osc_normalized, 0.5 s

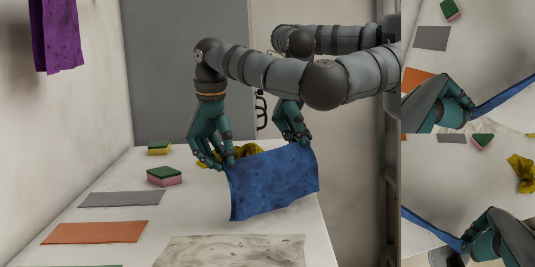R 314 14 131, -31 38 -87, 62 -61 -49, 0, tips 14 39 124, 19 51 126, 4 50 125, -12 47 121, -28 49 109. L 463 162 132, -38 31 -87, -62 62 49, 0, tips 11 -38 124, 18 -49 125, 3 -50 126, -12 -47 122, -28 -49 109. Camera 380 1201 401, 13 -97 -19, -99 -11 -8

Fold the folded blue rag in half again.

[0.328, -0.381, -0.312, 0.035, 0.044, -0.013, 1.00, 0.000, 0.000, 0.000, 0.000, 0.000, 0.000, 0.000, 0.000, 0.000, 0.000, 0.000, 0.000, 0.000, 0.000, 0.000, 0.326, -0.380, -0.312, 0.036, 0.047, 0.000, 1.00, 0.000, 0.000, 0.000, 0.000, 0.000, 0.000, 0.000, 0.000, 0.000, 0.000, 0.000, 0.000, 0.000, 0.000, 0.000]
